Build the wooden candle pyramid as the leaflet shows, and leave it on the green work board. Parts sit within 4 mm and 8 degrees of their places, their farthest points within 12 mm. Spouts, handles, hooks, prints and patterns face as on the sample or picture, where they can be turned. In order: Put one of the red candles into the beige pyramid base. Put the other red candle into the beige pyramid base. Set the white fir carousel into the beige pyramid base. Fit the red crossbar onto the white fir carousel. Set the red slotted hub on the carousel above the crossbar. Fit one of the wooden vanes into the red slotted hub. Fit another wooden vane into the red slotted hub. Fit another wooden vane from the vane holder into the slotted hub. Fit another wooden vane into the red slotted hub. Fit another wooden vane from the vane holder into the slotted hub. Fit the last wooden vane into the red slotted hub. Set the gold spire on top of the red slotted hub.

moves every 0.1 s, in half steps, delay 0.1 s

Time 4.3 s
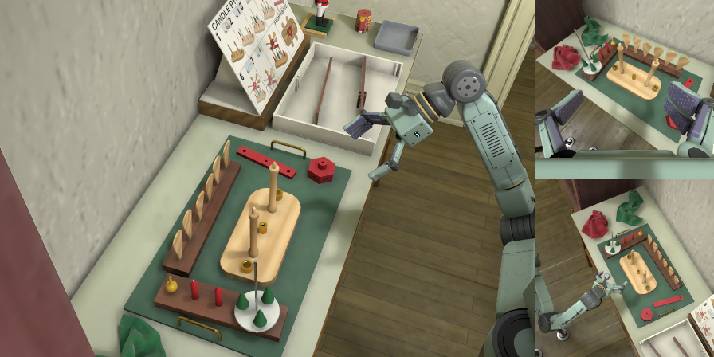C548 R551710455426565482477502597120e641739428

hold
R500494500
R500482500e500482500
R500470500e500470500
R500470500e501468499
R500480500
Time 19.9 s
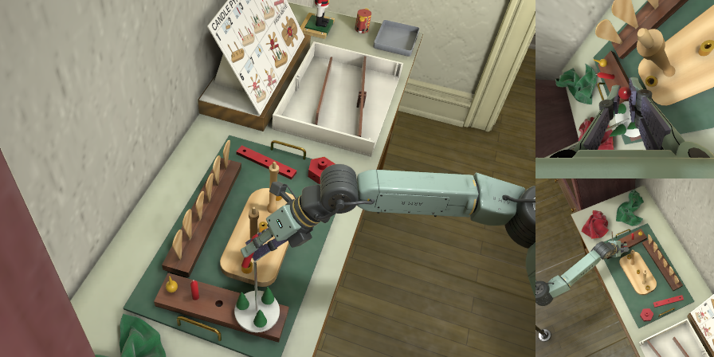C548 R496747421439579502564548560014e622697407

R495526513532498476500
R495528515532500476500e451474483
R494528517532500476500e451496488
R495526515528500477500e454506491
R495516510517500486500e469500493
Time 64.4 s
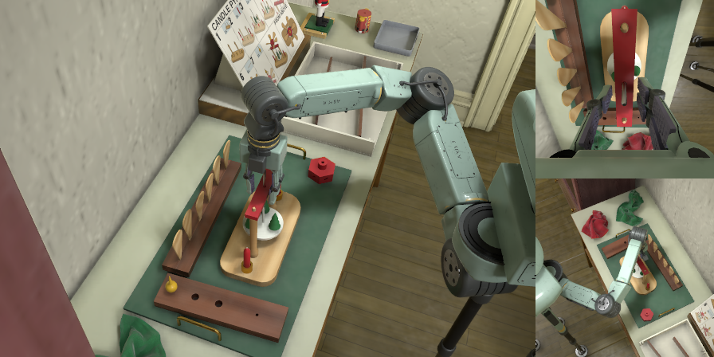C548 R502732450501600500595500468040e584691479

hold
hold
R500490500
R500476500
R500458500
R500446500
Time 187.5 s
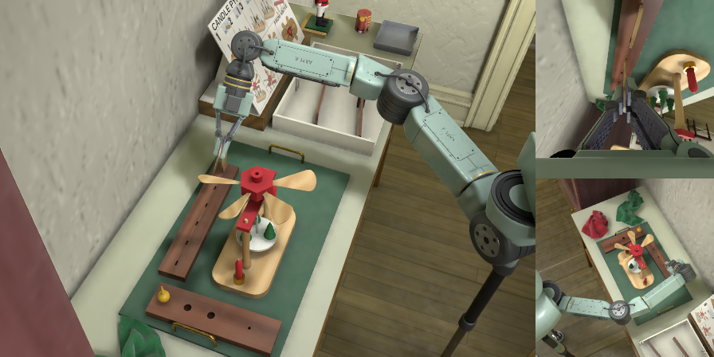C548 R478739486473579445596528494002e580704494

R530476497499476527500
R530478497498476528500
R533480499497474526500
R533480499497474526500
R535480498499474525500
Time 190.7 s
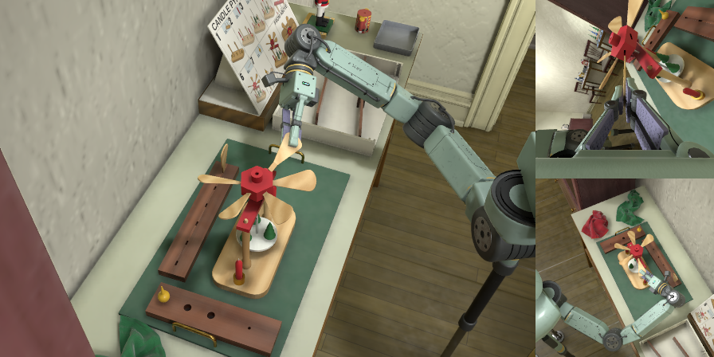C548 R517719474489539409463584540002e602734503

hold
R498498501499498498500
R494496502501496496500
R488494501500494492500
R485494500500494492500
R487496498500494494500
R490498495501496496500
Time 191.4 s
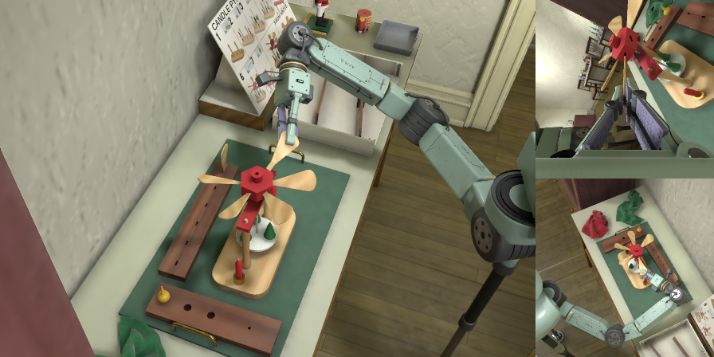C548 R515718474494539408466586539002e597730502

R494500493
R493502491
R493504491
R495504491
R496504493
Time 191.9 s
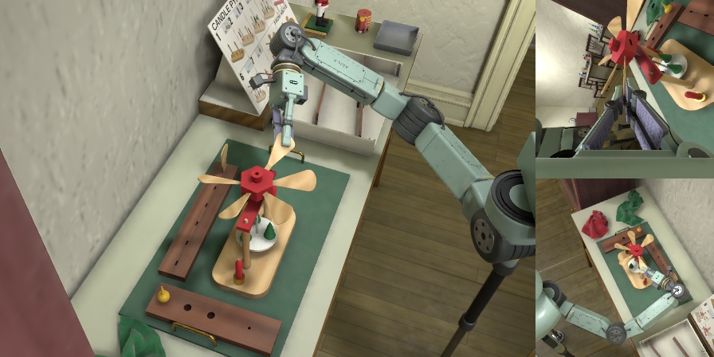C548 R513718472497540408467586538002e594729502

R496506495499498498500
R493506496503492497500
R491506496505490496500
R498512492500506500500
R509518489493518506500
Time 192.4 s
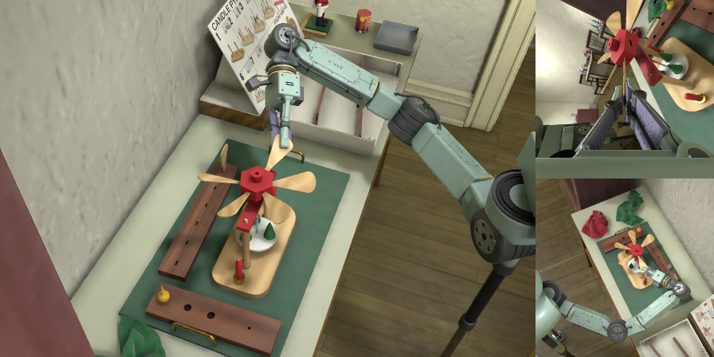C548 R512718472501540408466586537002e590728501

R501512496500504500500
R488502501510486491500
R493506498507496496500
R508514491499516504500
R501508496502504499500
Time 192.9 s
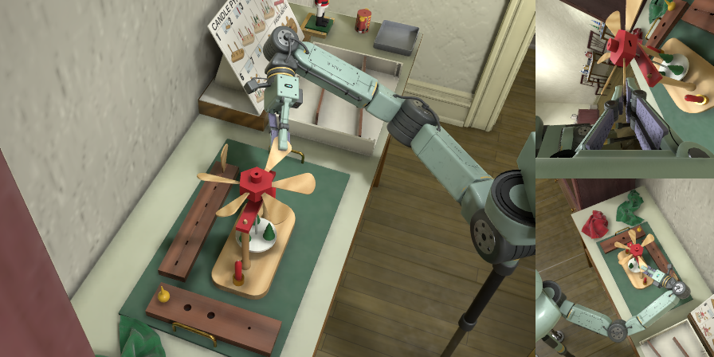C548 R512719471499538408466587536002e592731501

R488500501510486491500
R493504498507496496500
R508512491499514502500
R501508496502504499500
R488502501510486491500
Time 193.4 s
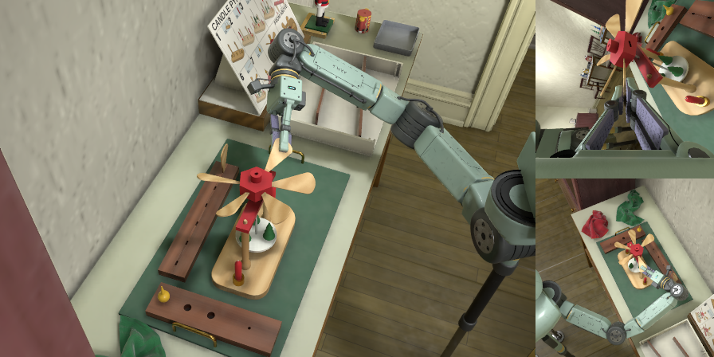C548 R513720470494537407466587536002e595733502

R495506497505496496500
R508512491499514504500e547520511
R501508498504504499500
R488500501509486489500
R493506498505496494500
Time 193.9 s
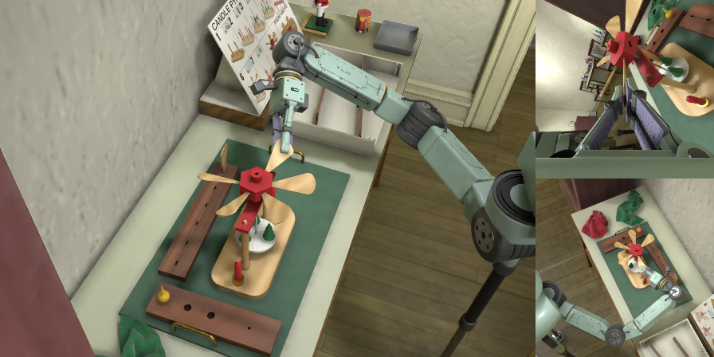C548 R512720470494537407466586537002e595732502

R509512493499514504500
R503508495504504499500
R488500501510486491500
R493506498505496496500
R509512493499514504500
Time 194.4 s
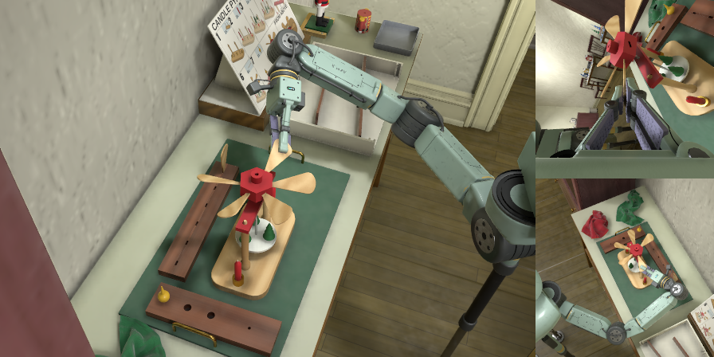C548 R511720470499538408466587536002e592730501

R501508496504504499500
R488500501510486491500
R493506498505496494500
R508512491499514502500
R503508495504504499500
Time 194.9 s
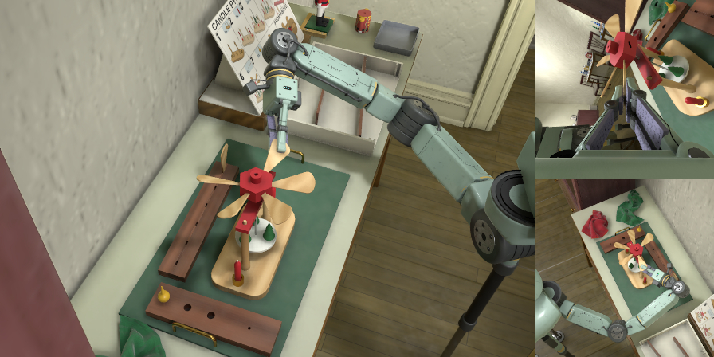C548 R511720469496537407466587536002e595733502

R488500501510486491500
R493506498505496496500
R508512491499514504500
R501508498504504499500
R488500501510486491500
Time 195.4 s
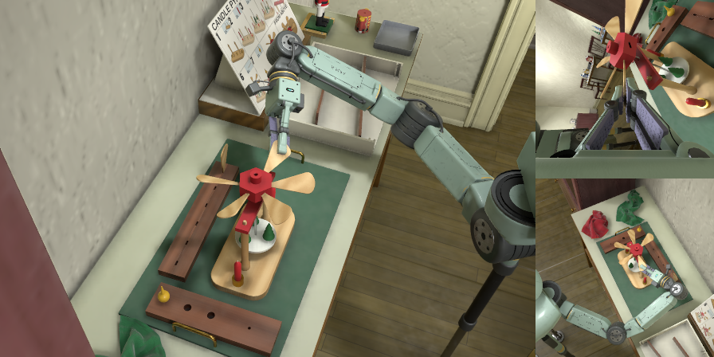C548 R512720469494536407465587536002e595733502

R493506496505496494500
R509512493499514502500
R503508497504504499500
R488500501510486491500
R493506498505496496500
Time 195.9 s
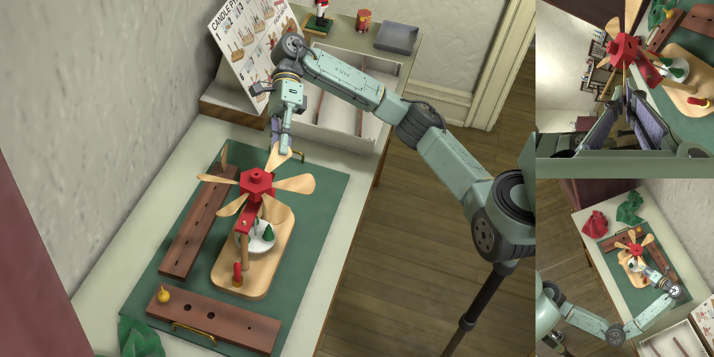C548 R512720469495537407466587536002e595733502

R509514493499514504500
R503508497504504499500
R488500501511484488500
R489502499508490491500
R503508497502506499500
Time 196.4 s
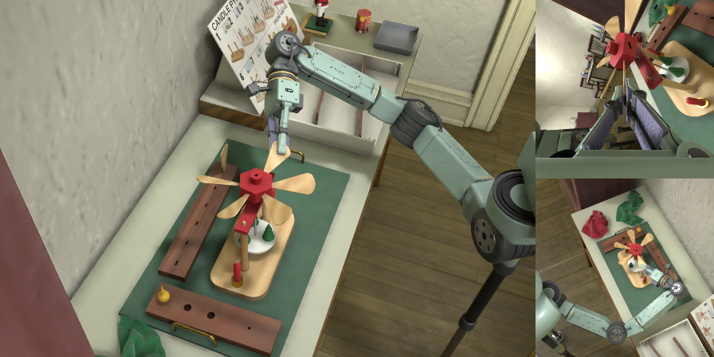C548 R510720468501538408466587536002e590730500

R505510496502508501500
hold
hold
hold
hold
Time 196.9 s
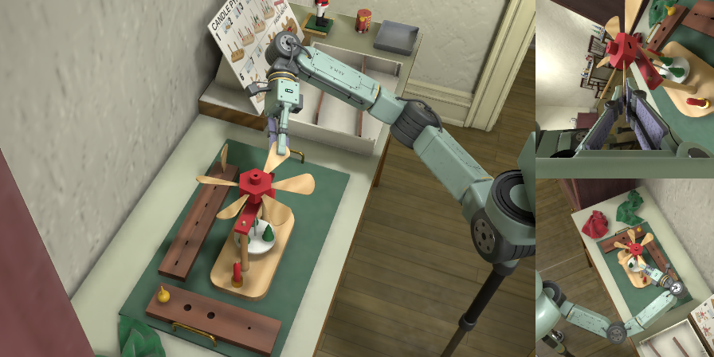C548 R511720468497537407466587536002e593732501

R494506500507494494500
R492506500507490494500
R501512496502504499500
R510518491497518505500
R501510496504504499500
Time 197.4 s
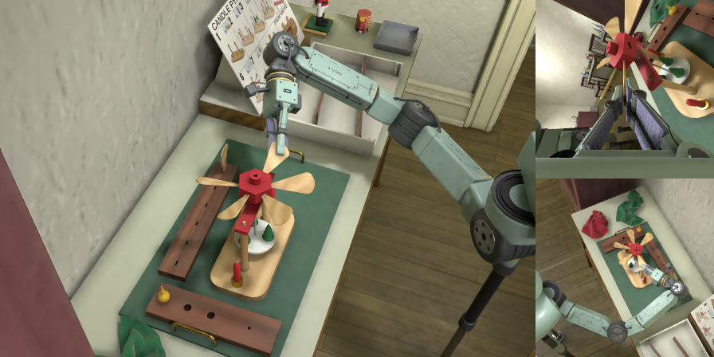C548 R511720468496536407465587535002e592731501

R488502501512486490500
R495508497507496494500
R508516491499514502500
R501510496504504499500
R488502501512486490500
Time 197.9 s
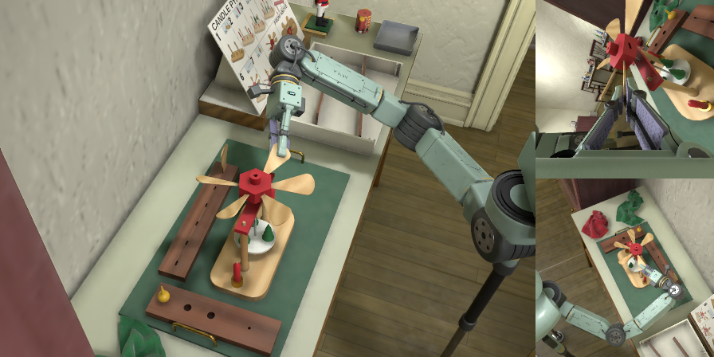C548 R511721467493535406465587535002e595735501

R493508498507496494500e487480499
R508514491499514502500e543516513
R503510495504504499500e512500505
R488504501512486490500
R493508498507496496500
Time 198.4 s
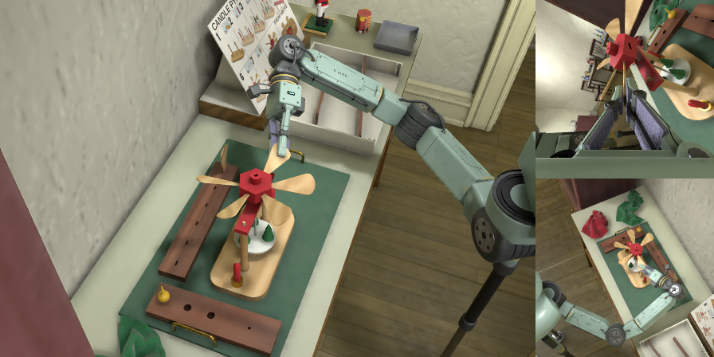C548 R510720467499537407465587535002e591731501

R509514493501514502500
R501510498504504499500
R488504501512486490500
R493508496507496494500
R509514493501514502500
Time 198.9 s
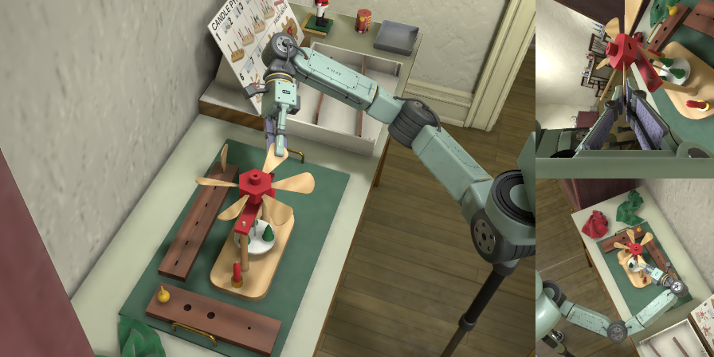C548 R509720467499537407465587535002e591731501

R501510498504504499500
R488504501512484490500
R493508496507496494500
R509514493501514502500
R503510497504504499500
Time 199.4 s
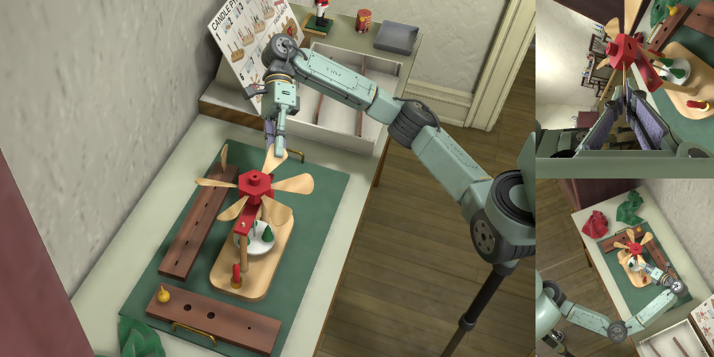C548 R510721466494535407465587535002e595734501

R488504501512484490500
R487504499510490491500
R501510498504506499500
R505512496
R501510498
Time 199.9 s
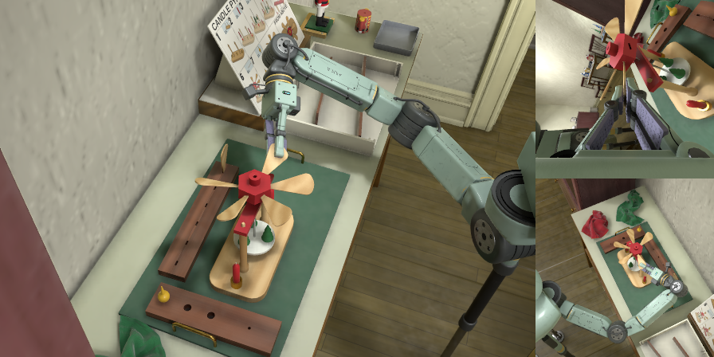C548 R510720467497536407465587535002e592731501

hold
hold
R499504498
R502500499506500498500
R504492499506502500500
R510488497504508501500
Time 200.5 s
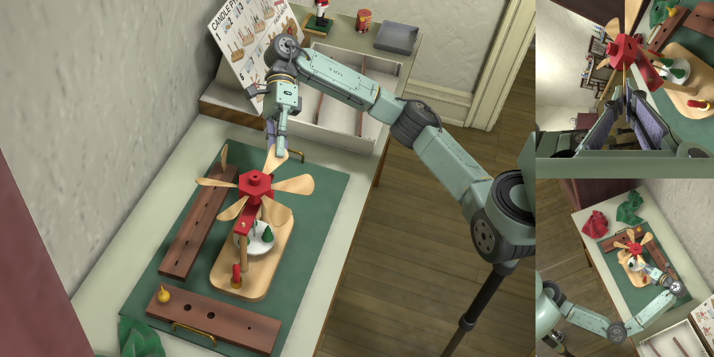C548 R510720466497537407465586536002e593732501

R517490493502520499500
R525494487500530500500
R528496482499536502500
R527498478499538502500
R526498476498538501500
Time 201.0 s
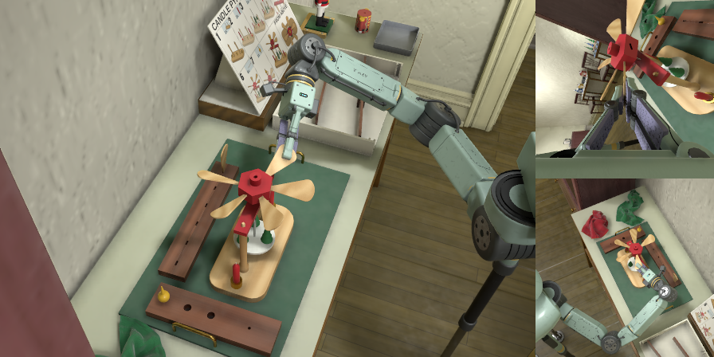C548 R515719463474540412475585546002e613736505

R524498474498538501500e589518499
R521498473498538501500e586510496
R519498472499538502500e583506493
R516498470499538502500
R516498468498538501500
